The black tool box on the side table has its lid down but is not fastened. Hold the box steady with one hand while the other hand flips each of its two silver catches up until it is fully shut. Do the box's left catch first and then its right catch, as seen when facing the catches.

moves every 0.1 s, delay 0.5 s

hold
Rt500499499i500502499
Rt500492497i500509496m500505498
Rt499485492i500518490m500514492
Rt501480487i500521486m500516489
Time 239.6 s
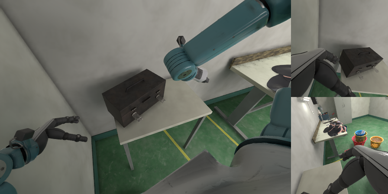C546 R545580365496565576597521487096t515488623i521606624m504606625e575502326 L439598309569560539561481423096t515512623i521394624m504394625e436614219

Rt502483486i500517487m500515488
Rt499490491i500510490m500509492
Rt499496495i500505494m500508493
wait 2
R500502500 L500502500
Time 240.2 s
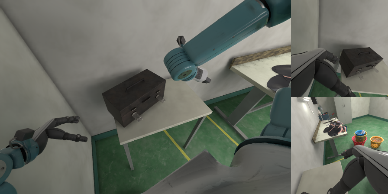C546 R545580365497565576597521487096t515471614i521623615m504620617e575502326 L439598309569560539561481423096t515512623i521394624m504394625e436614219

R500507500e492498498 L500507500e497507499
R500514500e487499497 L500515500e494515499
R499520500e486506497 L499521500e494521499
R499525501e487512500 L499525501e496523497
R500529501e487515503 L500528501e497523496
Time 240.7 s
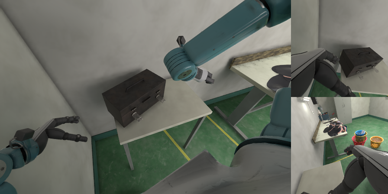C546 R545580365497565576597521487096t515464607i521629607m504630608e575503326 L439598309569560539561481423096t515512623i521394624m504394625e436614219

R500526500e490516502 L501525500e497522497
R500522500e494516501 L500522500e497522500
R500520500e495516500 L499520500e496522501
R500520500e495516500 L500521500e496522501
R500522500e494517501 L500522500e497522500
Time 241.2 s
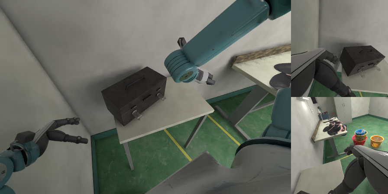C546 R546582363497565576597521487096t515464606i521629607m504630608e569498325 L439600308569560539561481423096t515512623i521394624m504394625e435615215

R500521500e495517501 L500521500e497522501
R500522500e494517502 L500522500e496522500
R500522500e494517502 L500522500e496522500
R500521500e494516501 L500521500e496522501
R500518499e495514499 L500517500e495522503
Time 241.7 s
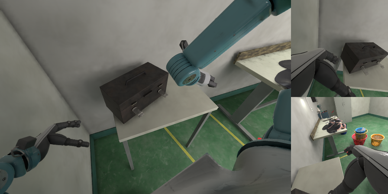C546 R547582361496565576597521487096t515464606i521629607m504630608e567495322 L441600305569560539561481423096t515512623i521394624m504394625e435615212

R500512499e497510496 L500512499e494520505
Re499505496 L500506499e494511503
hold
hold
hold
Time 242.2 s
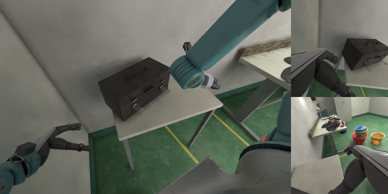C546 R549582357496565576597521487096t515464606i521629607m504630608e566492320 L443600302569560539561481423096t515512623i521394624m504394625e435616209

hold
R500501500
Re508506503
Re519516507
Re526523510
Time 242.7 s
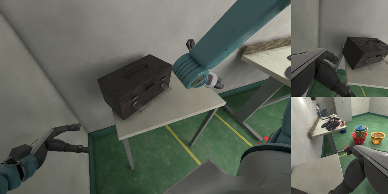C546 R550579356496565576597521487096t515464606i521629607m504630608e567489317 L444598300569560540561481423096t515512623i521394624m504394625e434614209

Re526525510
Re524525508
Re522527507
R501502499499503504500e522523503 L500499504500501501500
R502504497496507510500 L499498509501502503500e488497506
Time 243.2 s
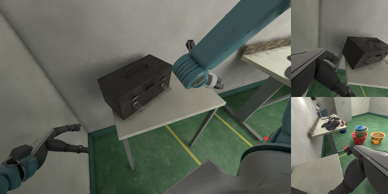C546 R550579356497565576597521487096t515464606i521629607m504630608e573494320 L444598300569560539561481423096t515512623i521394624m504394625e434614209

R503505495494511516500 L498498514502503505500e479494508
R503507494492513520500 L497497517503504507500e473492510
R503508494491515522500 L497497520503505507500e472491512
R499499501501498497500 L499500500500500500500
hold
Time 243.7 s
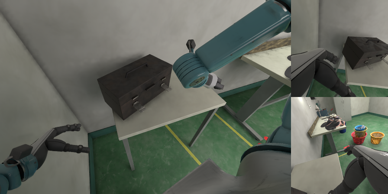C546 R550580355496566575596524483096t515464606i521629607m504630608e585506322 L444598301569561539560482422096t515512623i521394624m504394625e432614210

hold
hold
L500500500
hold
L501501503
